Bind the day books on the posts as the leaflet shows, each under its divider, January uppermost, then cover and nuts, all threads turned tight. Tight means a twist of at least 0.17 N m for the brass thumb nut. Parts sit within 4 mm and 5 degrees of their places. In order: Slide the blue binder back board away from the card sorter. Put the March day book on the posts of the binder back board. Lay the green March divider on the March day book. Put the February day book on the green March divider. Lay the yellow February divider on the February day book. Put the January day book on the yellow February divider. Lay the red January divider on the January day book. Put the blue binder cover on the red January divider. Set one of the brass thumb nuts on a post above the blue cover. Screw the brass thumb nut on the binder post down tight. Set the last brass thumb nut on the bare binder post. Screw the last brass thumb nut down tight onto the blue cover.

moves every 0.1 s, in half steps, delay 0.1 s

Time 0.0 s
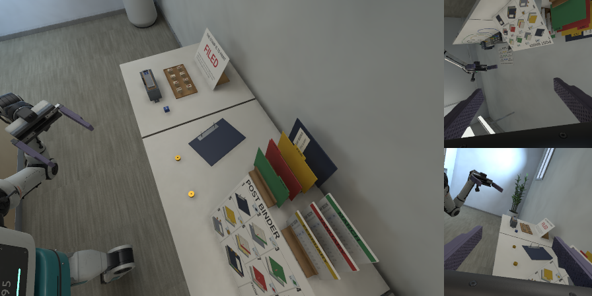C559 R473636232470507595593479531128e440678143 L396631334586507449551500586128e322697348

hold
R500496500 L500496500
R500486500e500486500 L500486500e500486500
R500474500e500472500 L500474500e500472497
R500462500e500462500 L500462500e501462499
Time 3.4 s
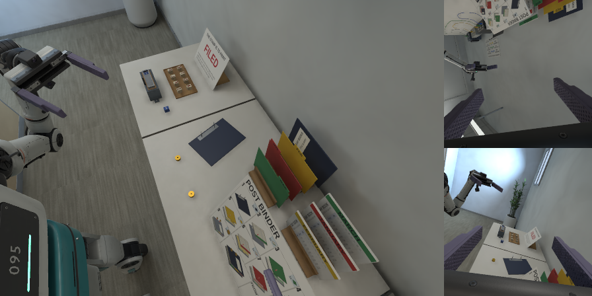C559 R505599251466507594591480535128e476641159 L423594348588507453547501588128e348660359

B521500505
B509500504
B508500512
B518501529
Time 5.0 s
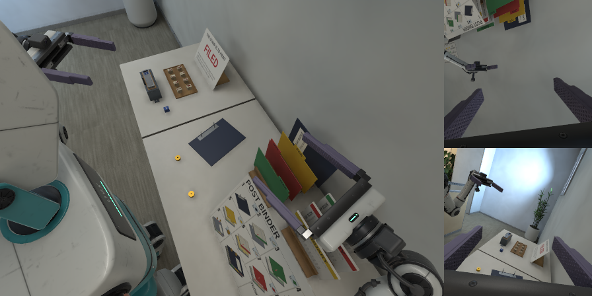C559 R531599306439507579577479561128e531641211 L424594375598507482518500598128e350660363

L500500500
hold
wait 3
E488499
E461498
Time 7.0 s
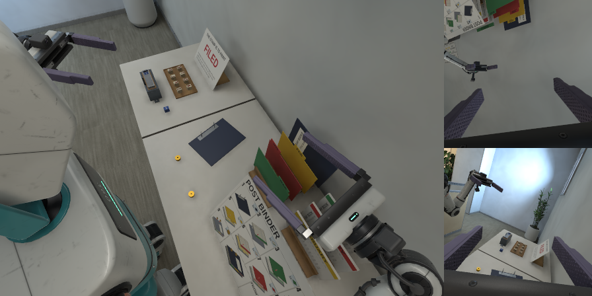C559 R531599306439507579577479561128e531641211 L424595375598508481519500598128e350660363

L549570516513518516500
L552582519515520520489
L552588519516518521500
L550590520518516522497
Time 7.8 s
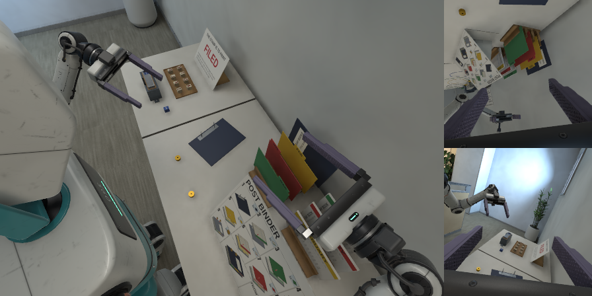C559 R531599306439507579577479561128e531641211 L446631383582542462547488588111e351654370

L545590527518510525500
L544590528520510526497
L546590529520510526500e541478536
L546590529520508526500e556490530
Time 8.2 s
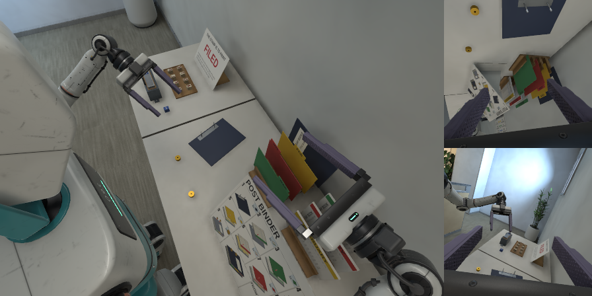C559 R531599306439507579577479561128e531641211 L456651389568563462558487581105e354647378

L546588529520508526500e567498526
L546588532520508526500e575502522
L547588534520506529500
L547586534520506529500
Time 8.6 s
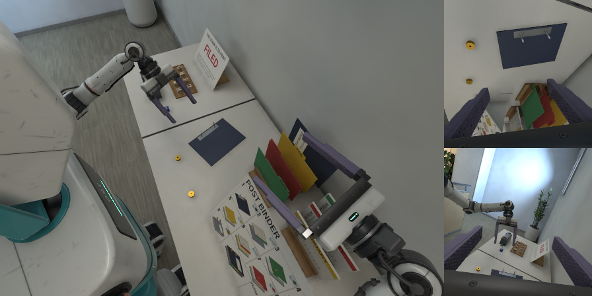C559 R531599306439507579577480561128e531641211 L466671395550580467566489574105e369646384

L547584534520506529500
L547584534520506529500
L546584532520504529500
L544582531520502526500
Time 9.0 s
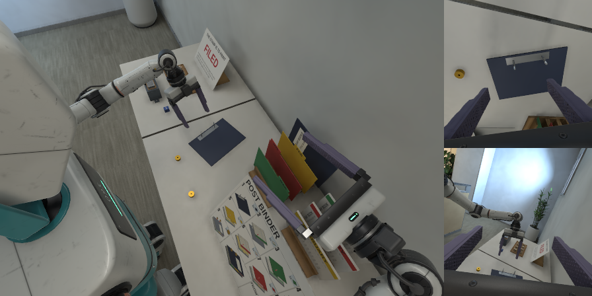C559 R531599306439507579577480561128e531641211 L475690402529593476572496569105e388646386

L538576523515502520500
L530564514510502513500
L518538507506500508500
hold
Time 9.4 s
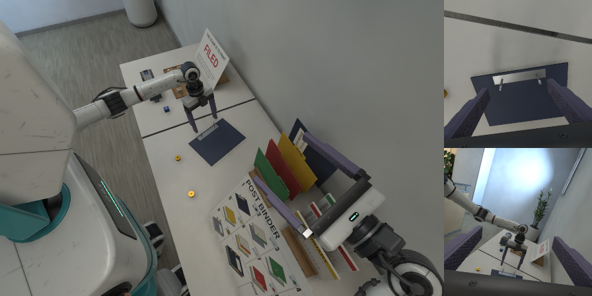C559 R531599306439507579577480561128e531641211 L482706407514598483574501567105e405645384

hold
hold
L506524499501498498497
L510548498500498500493
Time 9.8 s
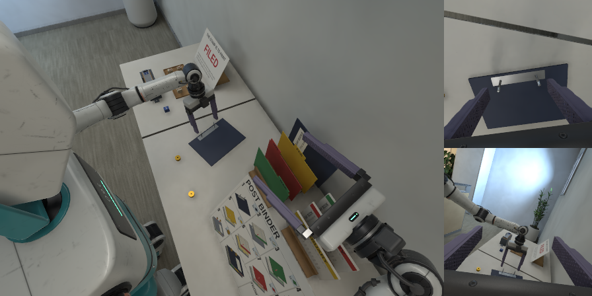C559 R531599306439507579577479561128e531641211 L483706407514598485573500568105e406645384

L509556492
L508548491e511520483
L504530495
hold
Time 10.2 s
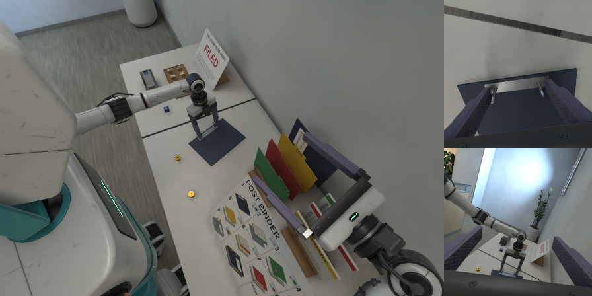C559 R531599306439507579577480561128e531641211 L485718405514598484573501568098e409648381

hold
L499498502501500498476
hold
hold
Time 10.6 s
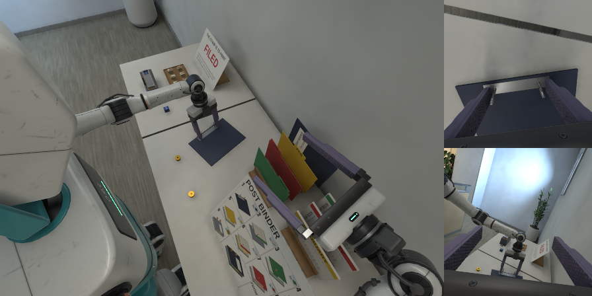C559 R531599306439507579577480561128e531641211 L485718406514598485573500568098e409649380

hold
hold
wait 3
L496500505500508500500
L491500508500518500500
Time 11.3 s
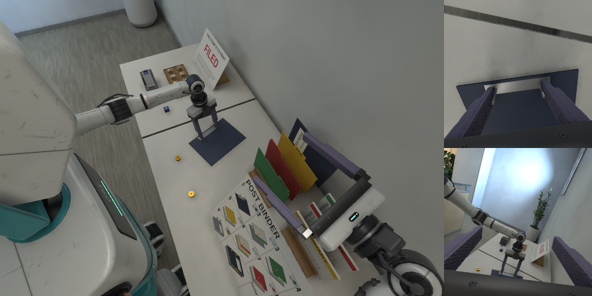C559 R531599306439507579577480561128e531641211 L485718406514598485573500568084e409649380

L490500510500524500500
L490500510500526500500
L490500510500526500500
L488500508500526500500
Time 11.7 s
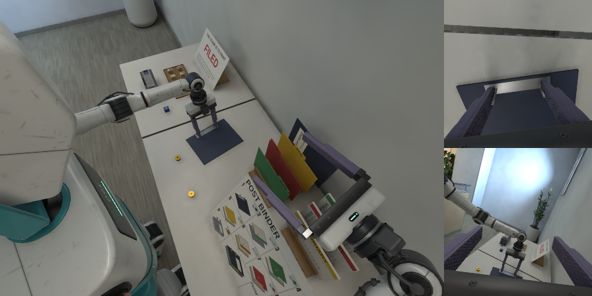C559 R531599306439507579577479561128e531641211 L483718408512598483583500556084e410647381

L488500508500526500500
L491500508500524500500
L491500508500522500500
L492500506500520500518
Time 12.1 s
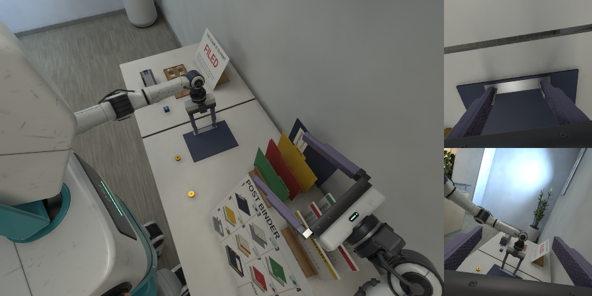C559 R531599306439507579577479561128e531641211 L480718409508598481592500538084e412645382

L495502503500512500500
hold
hold
hold
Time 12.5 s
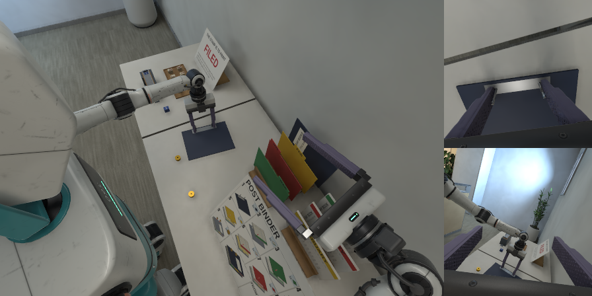C559 R531599306439507579577479561128e531641211 L479718410506598480596500530084e413644382

hold
hold
hold
R532510505490502500486 L498472506
R564520511477502499465 L496444512
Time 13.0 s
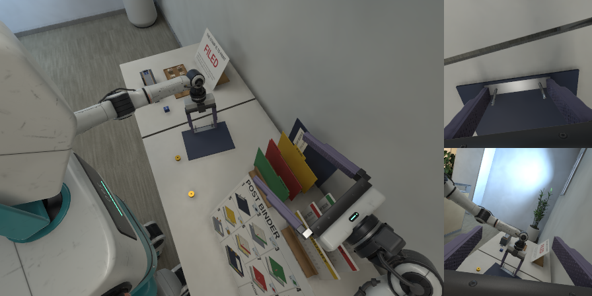C559 R532599306440508579577480561128e531641211 L479718410506598480596500530102e413644382

R584532514470504499500 L495426519
R593544519467510496460 L489422522501500496500
R595556516465514495469 L476422532504498485500e445492523
R592564510467516493470 L466428539506496477500
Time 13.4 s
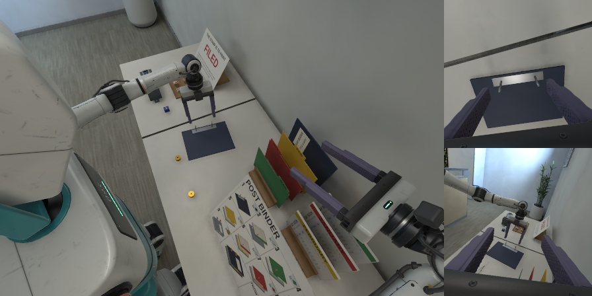C559 R551607310443526578580493560077e537631218 L477701415509598482595496530102e409639386

R588570502468516492500 L456434541507494472500
R586576493468516489484 L451438538510492469500
R580582480467516486500 L447438534511492470500
R575582468467516483493 L445440530510492472500
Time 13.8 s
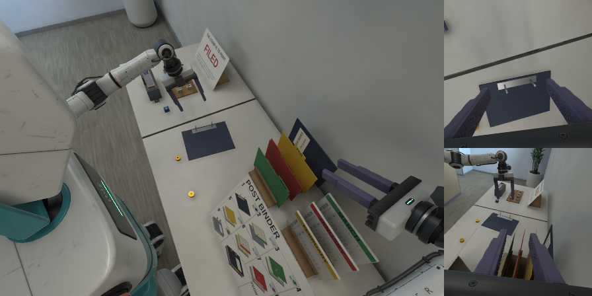C559 R570623310454548575585501552041e540621226 L467687423531595491591474533102e388639390

R571582454468514482500 L454448527509494476500
R568580445468512482500 L467462525508494484500
R565576437467510481500 L483480515505496491500
R560572430467506481500
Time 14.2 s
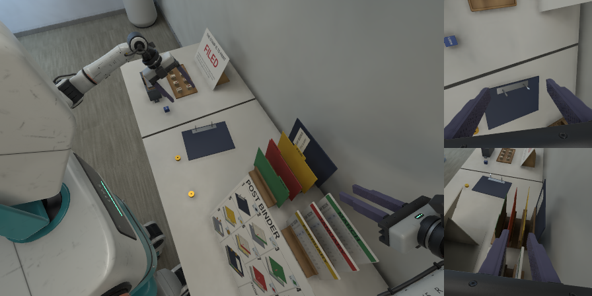C559 R585641299468569565590502544033e540616227 L458676429546589500583458535102e368637389

R558568423465504482500
R552564421467502483500
R542556429470502486500
R534546443476500488500
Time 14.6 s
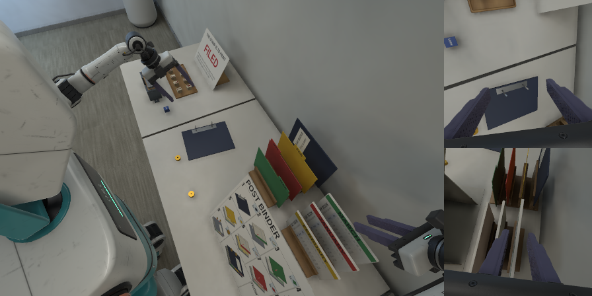C559 R597655283479586546591500541033e541611228 L458676429546589499583457535102e367636388

R520526470485500493500
R508508491
hold
hold
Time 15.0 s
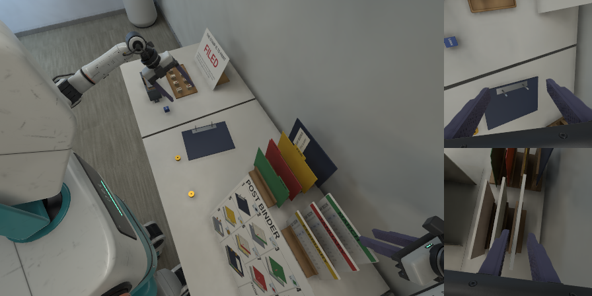C559 R600660277483591538591500541033e541610229 L458676429546589499583457535102e367636388

hold
Re501494496
hold
Re502486491
Re500482490 Le500500500
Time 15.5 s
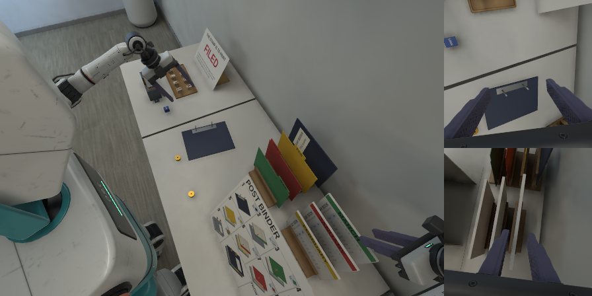C559 R600660277483591538591500541033e541609228 L458676429546589499583457535102e367636388

Re501482493 Le498502499
hold
Re500484497 Le500500500
hold
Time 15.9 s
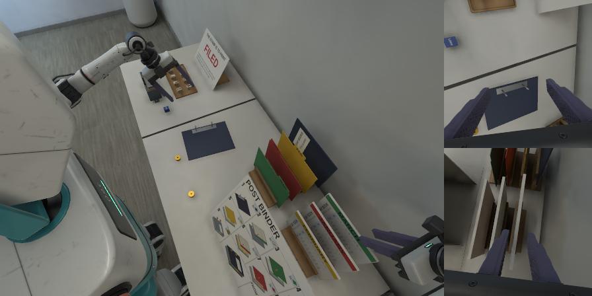C559 R600660277483591538591500541033e541606227 L458676429546589499583457535102e367636388

Re498484496
Re498480499
R500500500
Re499486502
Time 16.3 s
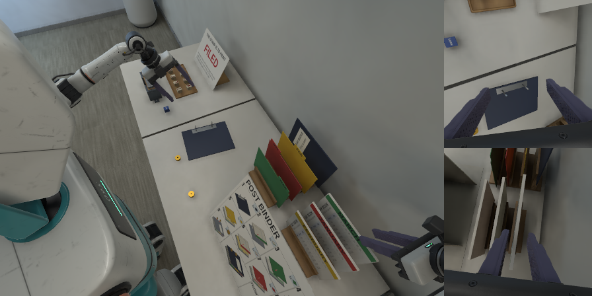C559 R600660277483591538591500541033e541602227 L458676429546589499583457535102e367636388

hold
Re499482504
hold
Re498482506
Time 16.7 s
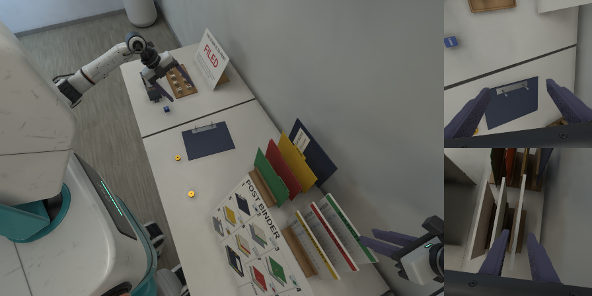C559 R600660277483591538591500541033e541599227 L458676429546589499583457535102e367636389

hold
Re498484509
hold
Re497486510
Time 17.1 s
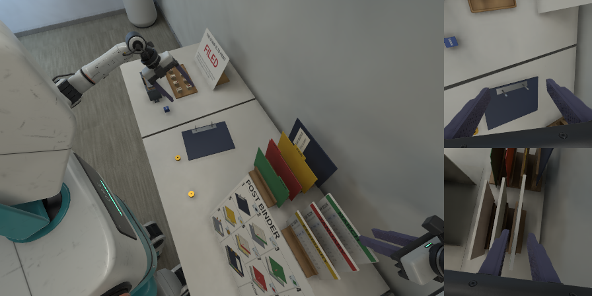C559 R600660277483591538591500541033e540596228 L458676429546589499583457535102e367636388

hold
hold
hold
hold
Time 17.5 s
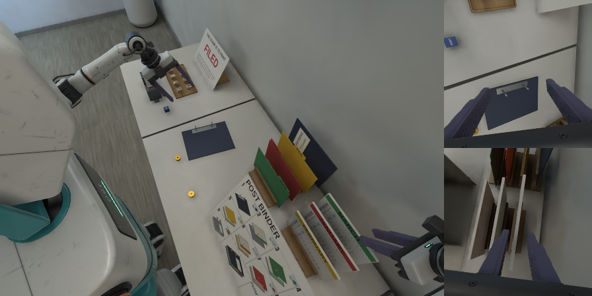C559 R600660277483591539591500541033e540594230 L458676429546589499583457535102e367636389

hold
R494520508
R489540514500500500497
R489548517e503514484
R490544518e504524485
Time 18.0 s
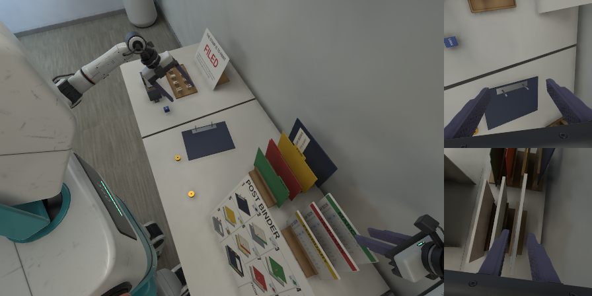C559 R599664279483591538591500541033e540594229 L458676429546589499583457535102e367636389

R493540518
R493536515501500498495
R496522512
hold
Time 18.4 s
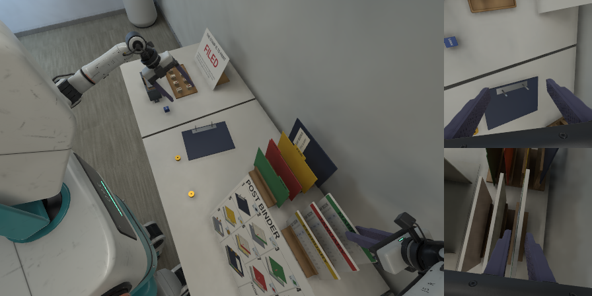C559 R597673282483591539591500541025e541599227 L458676429546589499583457535102e367636388

R500500500
R500500500500500500474
hold
R500500500
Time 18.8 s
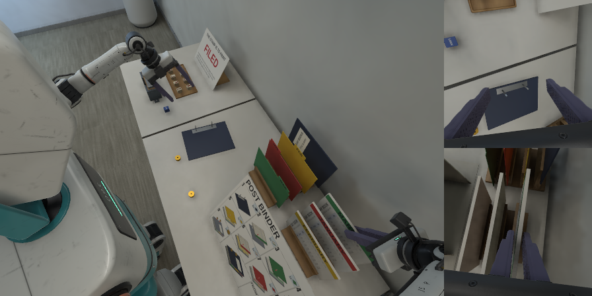C559 R597674283483591539591499541007e541599227 L458676429546589499583457535102e367636388

hold
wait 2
R500470500e501496493
R500438500502500501500e499490489
R501414506503502503500e495480496
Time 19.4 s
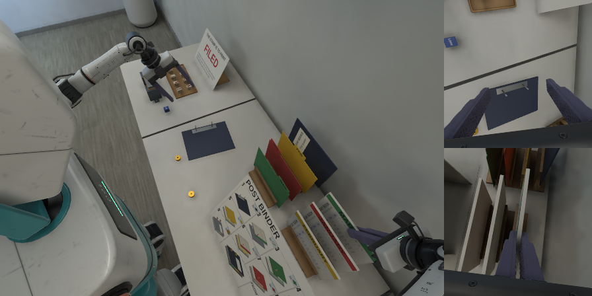C559 R597670283483591539591500541006e540599226 L458676429546589499583457535102e367636388

R500404513505502504500
R496400527512504507500
R492400545518508510500
R482408560521514512500
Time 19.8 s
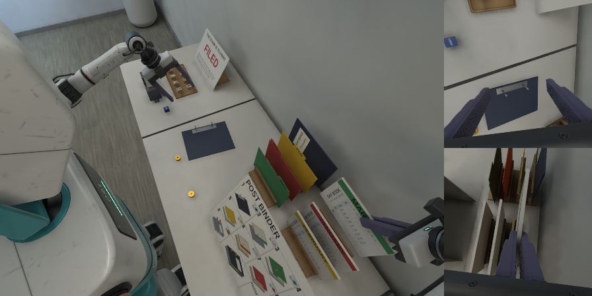C559 R596649287480587545592501538006e540594228 L458676429546589499583457535102e367636388

R472416573524516515500
R463430581526520516500
R455440584526522516500
R448452586526524516500
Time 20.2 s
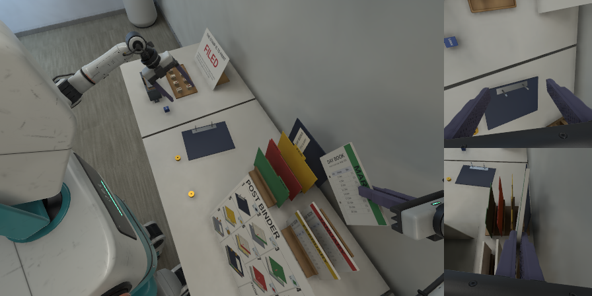C559 R589632303479576562596506526006e539589226 L458676429546589499583457535102e367636388

R441464586523526516500e490488446
R435476586522528518500e489488453
R433482585520528516500
R430490582519526518500
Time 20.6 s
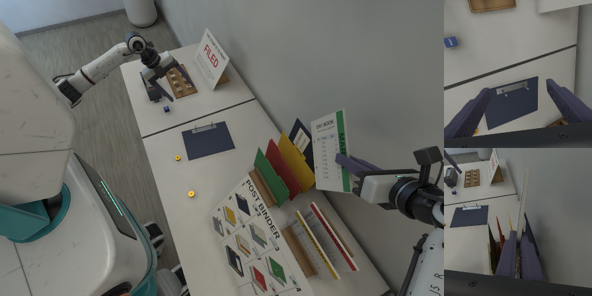C559 R576625322485562577599515507006e537586215 L458676429546589499583457535102e367636388

R428498578519526518500
R427506577516526518500
R425510573513526519500
R422514573513526519500e493460531
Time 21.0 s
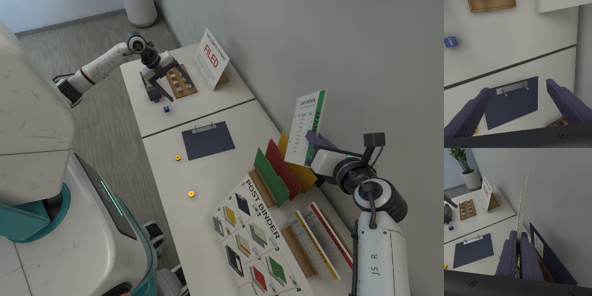C559 R560625339494550586596528490006e536585211 L458676429546589499583457535102e367636388

R422520571513524519500e488446550
R422526568512522520500
R423530563512522520500
R422532561511522522500
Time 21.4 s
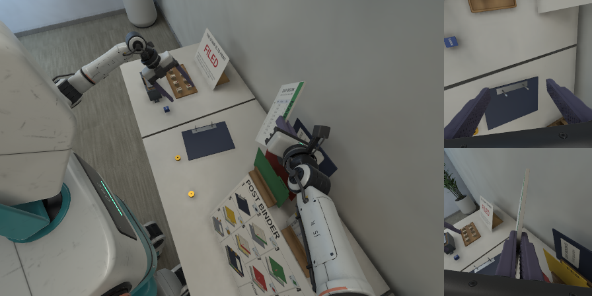C559 R543630355504542591587543476006e533574222 L458676429546589499583457535102e367636388

R425536557511522522500e476472599
R425540555511520522500e488506591
R423546553509520523500e504542581
R423548551511518524500e516574572
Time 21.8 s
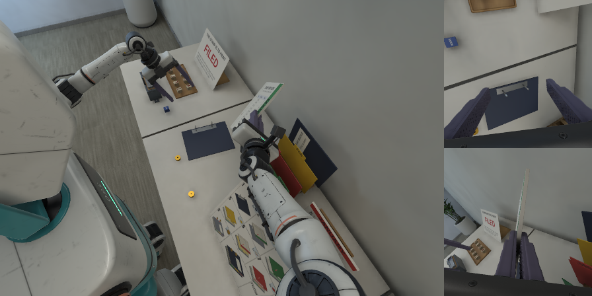C559 R526638367513536592573559467006e528568243 L458676429546589499583457535102e367636388

R424554546513516526500e517588568
R426558543513514526500e507590568
R427560542513514526500e496592569
R427566536513512529500e488598565
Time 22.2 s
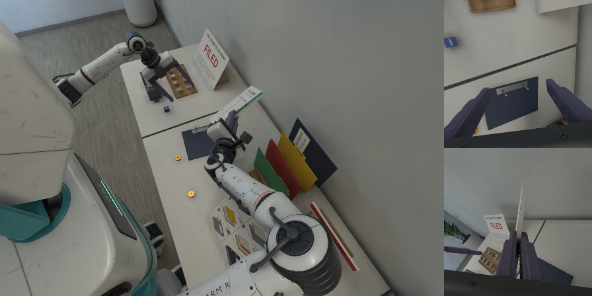C559 R509651377518532593556575464006e530585260 L458676429546589499583457535102e367636388

R431570531514510530500e483604556
R434576527516508531500e479612545 Le503504500
R441574522516506528500e476606532
R464544512510504516500e483564517
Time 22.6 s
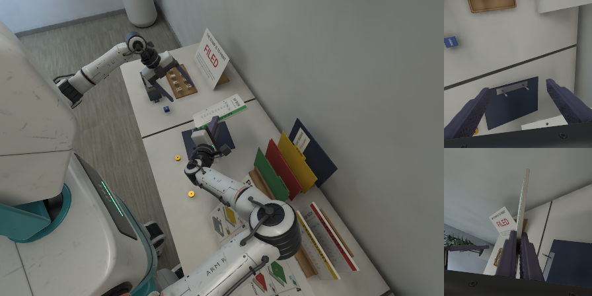C559 R495667384519526595534589469006e526608272 L458676429546589499583457535102e367637388

R487516503e495524503
hold
hold
R479540504507502513500
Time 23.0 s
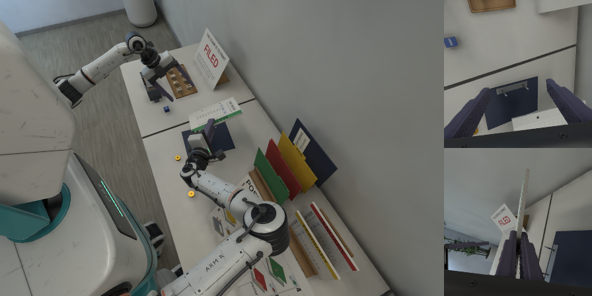C559 R492671385519524595530591471006e524616274 L458676429546589499583457535102e367637388

R462580508515502525500e471600504
R461598504520502529500e461616497
R468598498518500528500e459608487
R478596492514498521500e460588486
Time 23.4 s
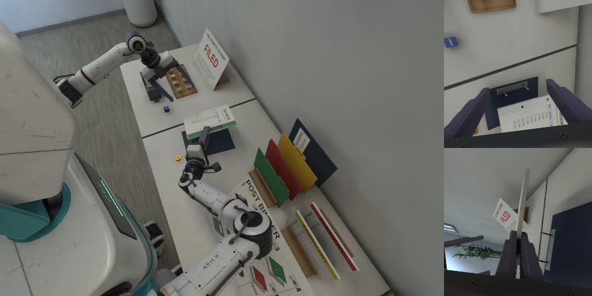C559 R485687386517517597512597481006e519633275 L458676429546589499583457535102e367637388

R489584491510498513500e464564491
R494550495505498507500
hold
hold
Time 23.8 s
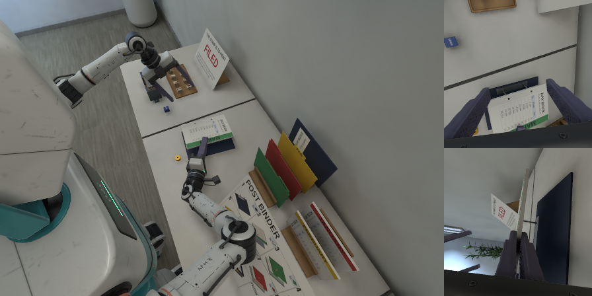C559 R483702385514512598504599487006e511648272 L458676429546589499583457535102e367637388

R501498498
hold
R500504500503502500500
R500510500
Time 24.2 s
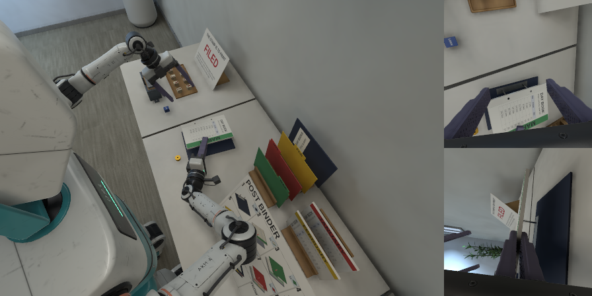C559 R483702385514513598504599487006e512647272 L458676429546589499583457535102e367637388

R498514499501500498500
R498514499
R500516500
R500518500
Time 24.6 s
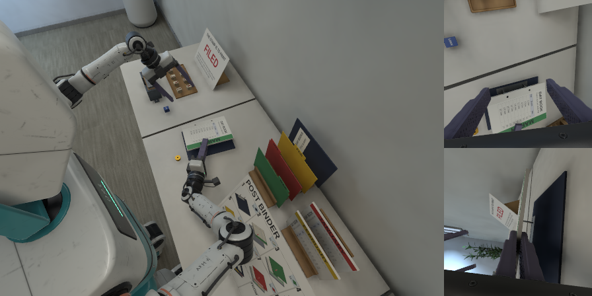C559 R483705385515512598505599487006e510650272 L458676429546589499583457535102e367637388

R501512498
hold
hold
R500500500500500500521
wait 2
